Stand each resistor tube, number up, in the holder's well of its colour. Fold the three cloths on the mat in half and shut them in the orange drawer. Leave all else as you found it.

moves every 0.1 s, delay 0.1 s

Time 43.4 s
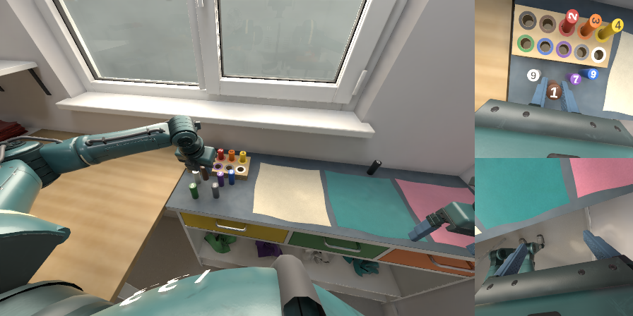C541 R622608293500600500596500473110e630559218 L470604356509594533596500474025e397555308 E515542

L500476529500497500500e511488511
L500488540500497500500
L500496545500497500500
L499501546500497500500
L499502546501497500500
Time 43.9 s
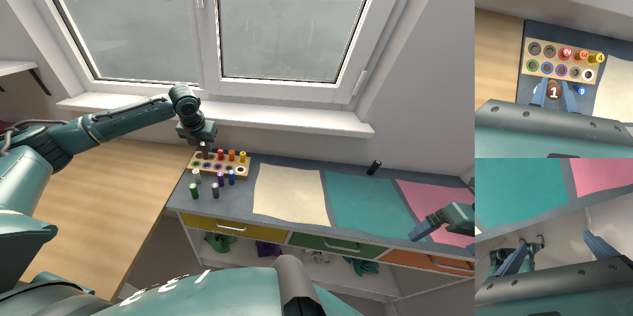C541 R622608293500600500596500473110e630559218 L470593372508594532597500477025e403551314 E515542

L499508543501497500500
L500517537501497500500
L500530523
L500537508
L499532501
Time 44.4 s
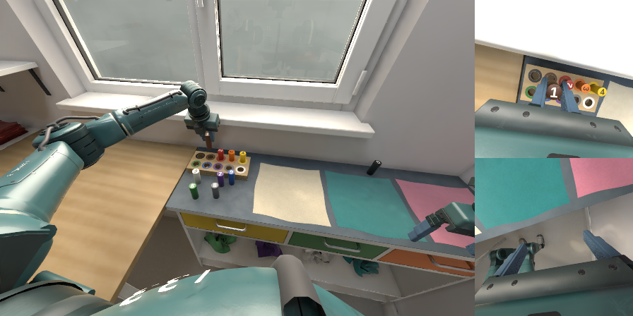C541 R622608293500600500596500473110e630559218 L470599391506594533598499482025e414553319 E515542

L499521500
L500510500
hold
hold
hold
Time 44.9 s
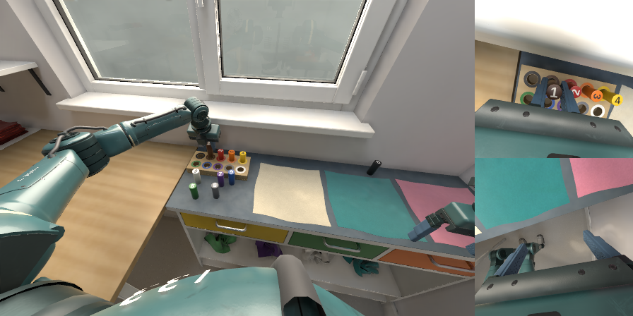C541 R622608293500600500596500473110e630559218 L470609391506594533598500482025e415557319 E515542

L499501500
L499503500
L498505500
L499506500
L499506500
L500506500
